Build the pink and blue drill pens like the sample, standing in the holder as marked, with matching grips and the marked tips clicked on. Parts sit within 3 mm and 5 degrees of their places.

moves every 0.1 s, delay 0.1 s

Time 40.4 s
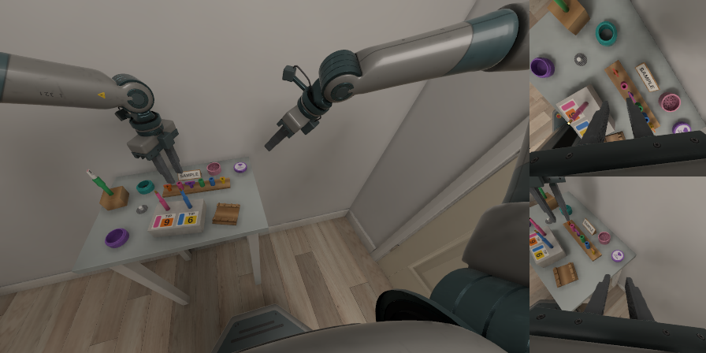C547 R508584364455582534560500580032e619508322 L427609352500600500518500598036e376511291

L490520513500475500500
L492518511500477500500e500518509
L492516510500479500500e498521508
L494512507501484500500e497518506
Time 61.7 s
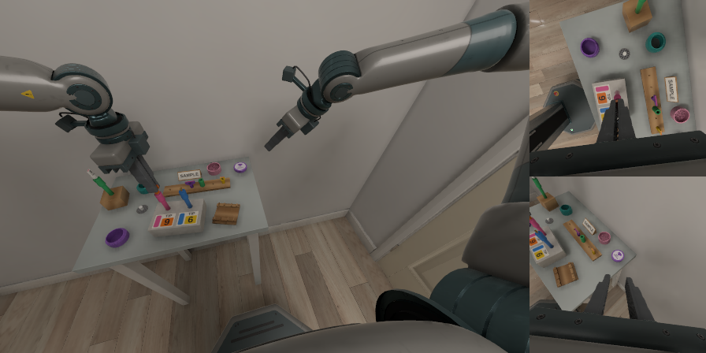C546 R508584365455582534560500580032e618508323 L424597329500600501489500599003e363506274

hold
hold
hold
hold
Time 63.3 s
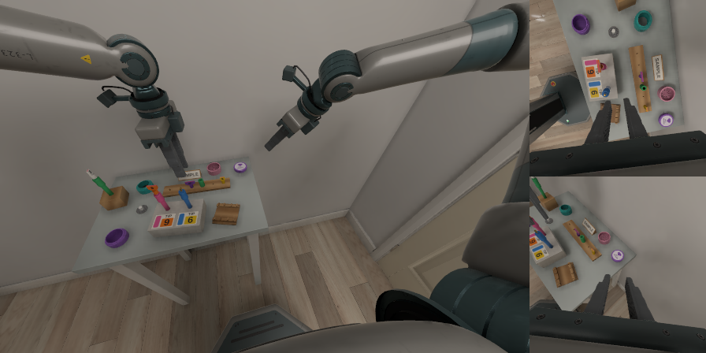C547 R508584365455582534560500580032e619508322 L446589340499600500486500599026e383498289

L527547542501497499500
L522550542
L518548539
L516543535501498500500
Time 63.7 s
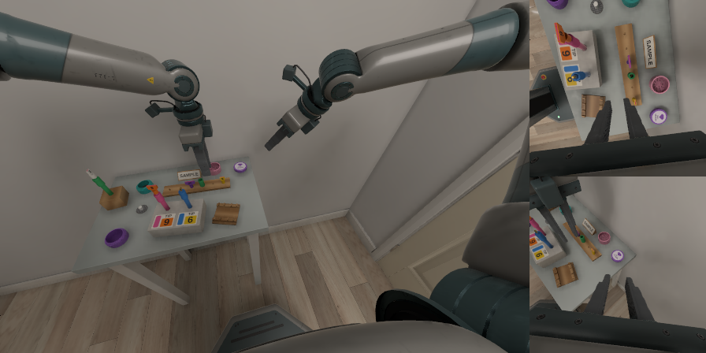C547 R508584364455582534560500580032e619508322 L457603353500600499484501599026e395507302

L512534528
L508525520
L504514511
L501506505
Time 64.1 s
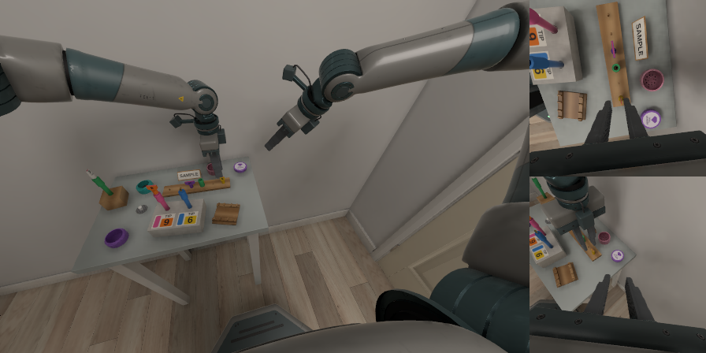C547 R508584364455582534560500580032e619508322 L462616364500600499482501598026e403518311

hold
hold
hold
hold
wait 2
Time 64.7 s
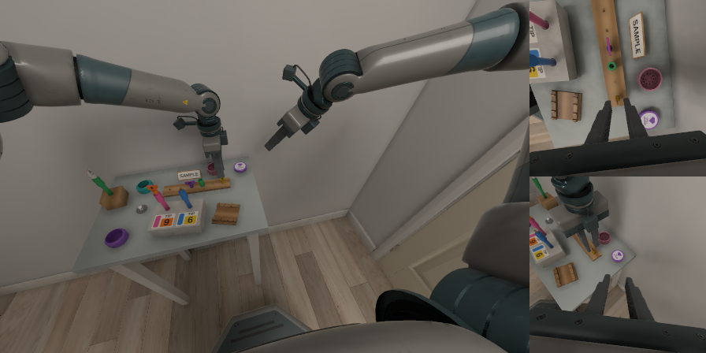C547 R508584364455582534560500580032e619508322 L462617365500600500482500598026e403518312

L498499498
hold
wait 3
L500509499500499500500
L500518498500498500500e503510505
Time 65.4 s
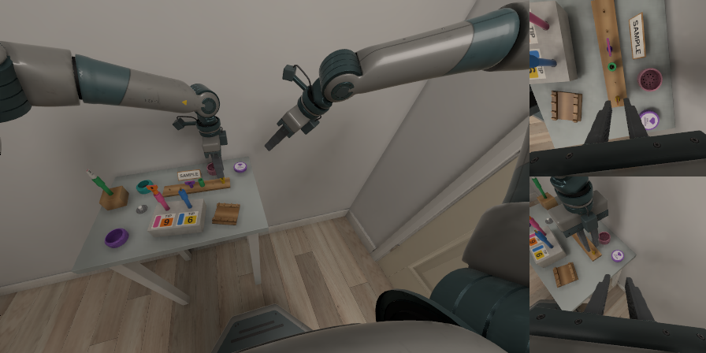C547 R508584364455582534560500580032e619508322 L462617365500600500482500598026e403518311

L500525498e503513506
L500524498e503513506
L499517498e501511504
L499509499e502507503
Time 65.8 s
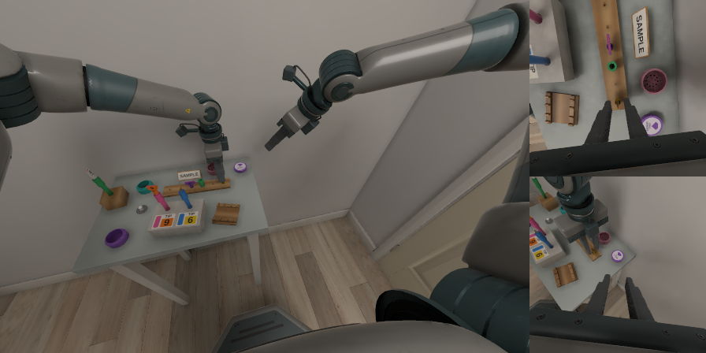C547 R508584364455582534560500580032e619508322 L462624365500600500480500598026e404521313

hold
hold
hold
L500499499500500499474
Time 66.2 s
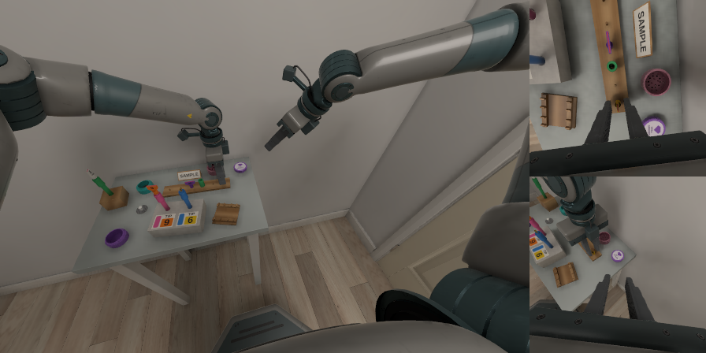C547 R508584364455582534560500580032e619508322 L462626365500600500480500598026e404522313

hold
hold
hold
L499497499
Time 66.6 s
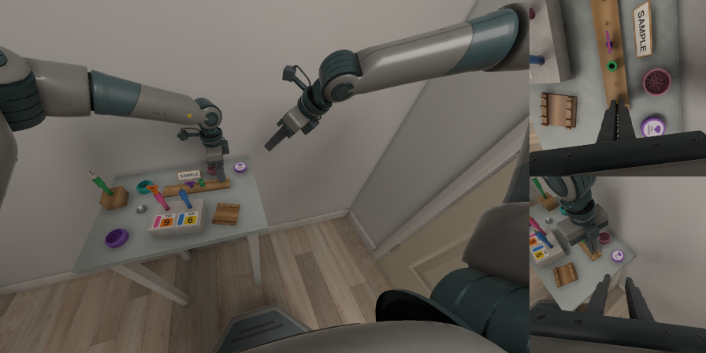C547 R508584364455582534560500580032e619508322 L462626365500600500480500598003e404522313

L499487499
L499474498
L497458495
L495447490
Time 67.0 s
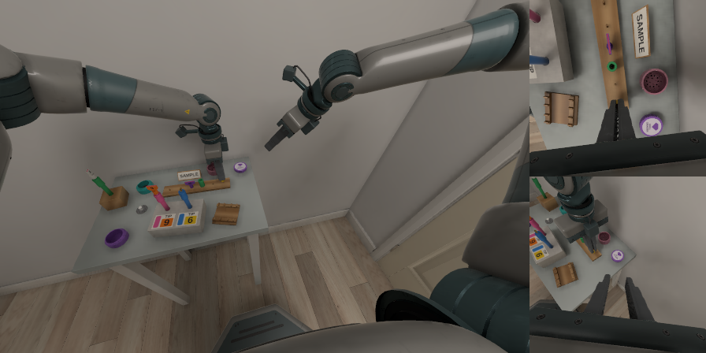C547 R508584364455582534560500580032e619508322 L462620364500600500480500598003e403519312

L488444479500501500500
L482446469500503500500e476465472
L477450460500504500500
L474453455500504500500
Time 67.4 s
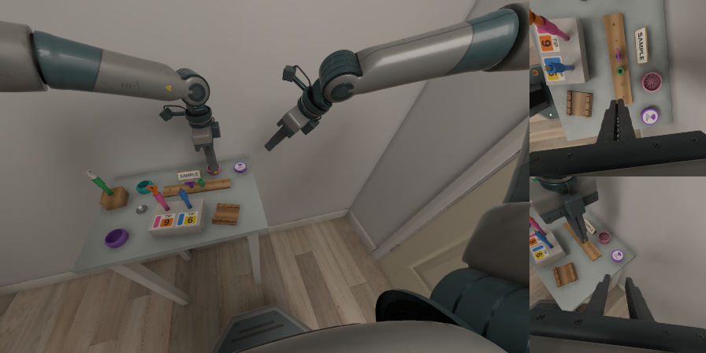C547 R508584364455582534560500580032e619508322 L458605359501600501482499598003e398511306

L472457451499504500500
L471462449
L470470450499503500500
L472479452499503501500
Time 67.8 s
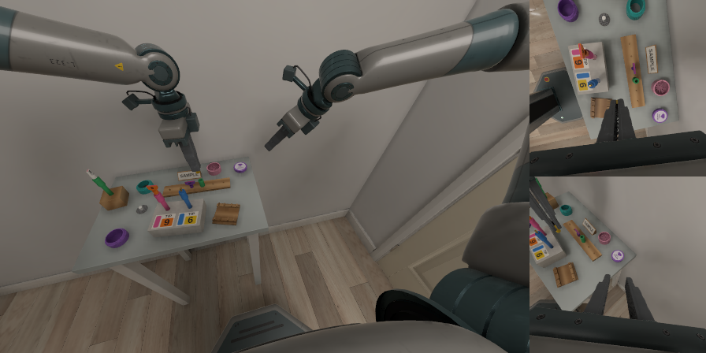C547 R508584364455582534560500580032e619508322 L448590342501600501486499599003e384499290

L476488460499503501500e474492470
L482494469
L489498481
L495499490
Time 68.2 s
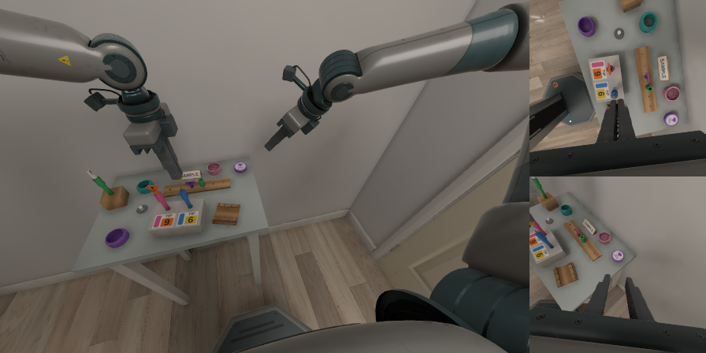C546 R508584365455582534560500580032e619508322 L442587332500600501488499599003e377497283

hold
hold
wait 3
L500508499
L500516499500501499500
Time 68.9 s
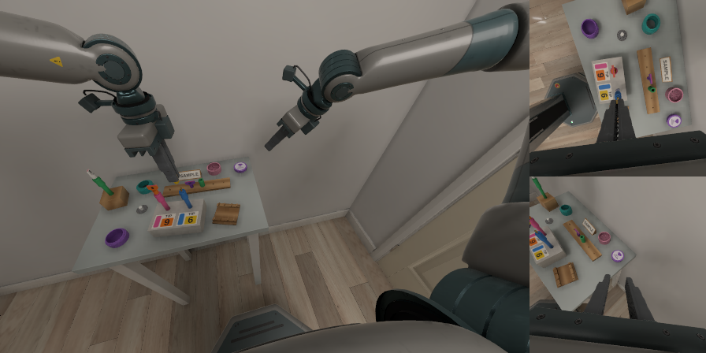C547 R508584364455582534560500580032e619508322 L441587331500600500489500599003e376497281

L500520499
L500518499
L500514499501500500500
L500512498
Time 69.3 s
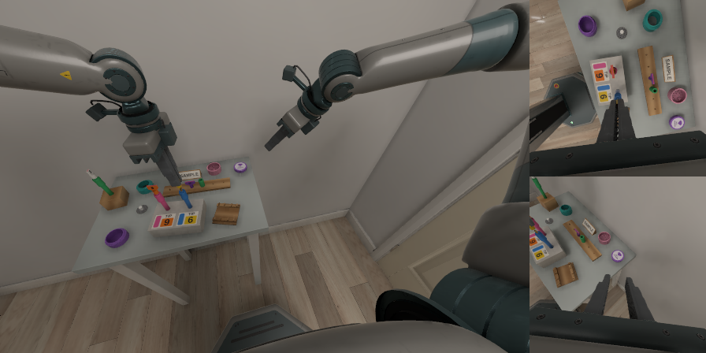C547 R508584364455582534560500580032e619508322 L441593331501600500489500599003e375500283

L500511499
L500512499
L500513499e502505506
L499513499
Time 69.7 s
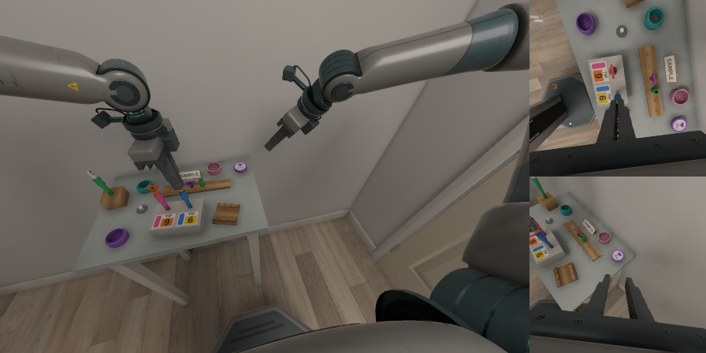C546 R508584365455582534560500580032e619508322 L441597331500600501489499599003e375502285

L499512499
hold
hold
hold
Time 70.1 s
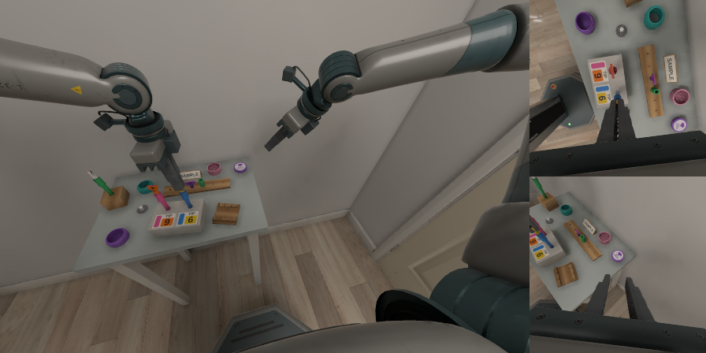C546 R508584365455582534560500580032e618508323 L441597331500600501489499599003e375501285

hold
hold
L498506498
L498501498
L499500498
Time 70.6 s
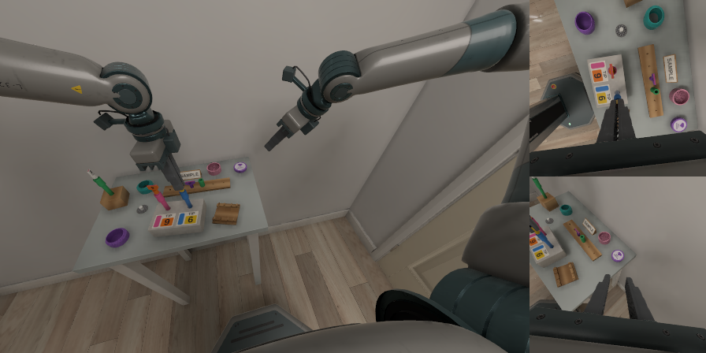C546 R508584365455582534560500580032e618508323 L441597331500600501489499599003e375501285

L499500498500500500523
hold
L500499498500500500500
hold
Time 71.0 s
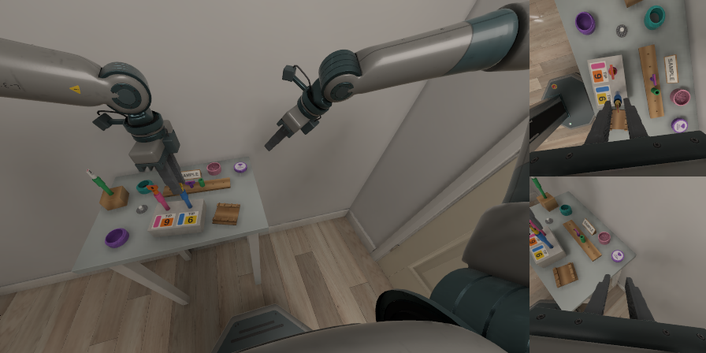C547 R508584364455582534560500580032e619508322 L441597330500600500489500599026e375501284

L500496499
L500487499
L501474496
L503460486e500481483
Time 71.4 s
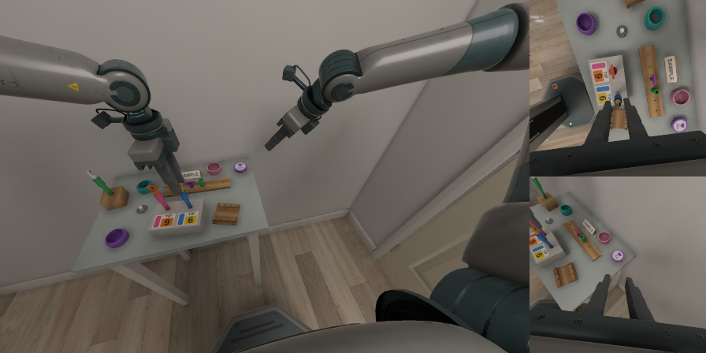C547 R508584364455582534560500580032e619508322 L441595330500600500489500599026e375501284

L506453473e499475476
L509454462e499473473
L510460457e498476474
L509470462e498482479
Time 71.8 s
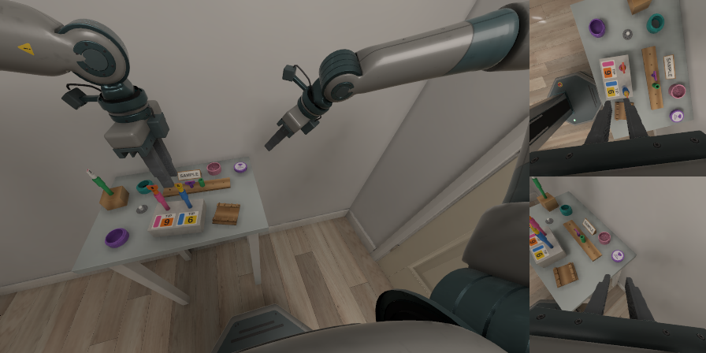C547 R508584364455582534560500580032e619508322 L443581323500600501489499599026e375494277

L506478471e499488484
L503487482
hold
hold
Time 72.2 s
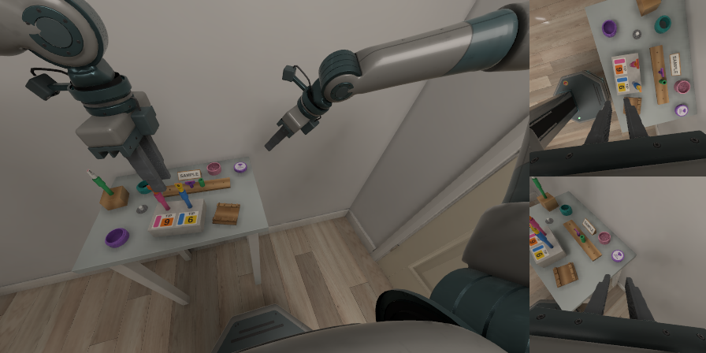C546 R508584365455582534560500580032e619508322 L445574314500600501489499599026e374488270

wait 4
L501500499
hold
hold
hold
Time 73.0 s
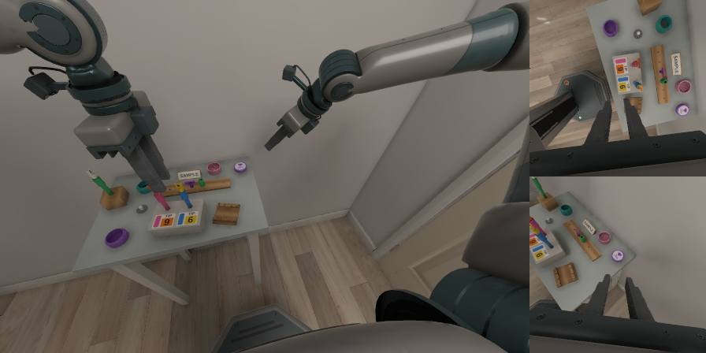C546 R508584365455582534560500580032e619508322 L446574314500600500489500599026e374488270

hold
hold
hold
hold
